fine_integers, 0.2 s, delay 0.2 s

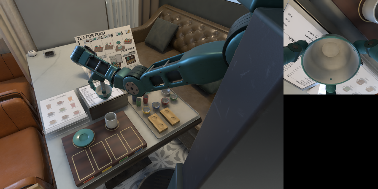R 329 459 164, 0 0 -100, -81 58 0, 77, tips 0 -47 152, 40 23 152, -41 24 152. Base. Camera -259 191 726, 72 8 -69, 13 -99 2
32869,45930,16354,14360,-27935,14,7738,0,-4682,15202,4046,2336,15219,-4108,2372,15224,0,0,0

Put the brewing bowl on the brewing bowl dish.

23820,49799,16097,16062,-26977,79,6255,0,-3732,15036,2772,1551,14921,-2714,1633,14941,0,-1,0
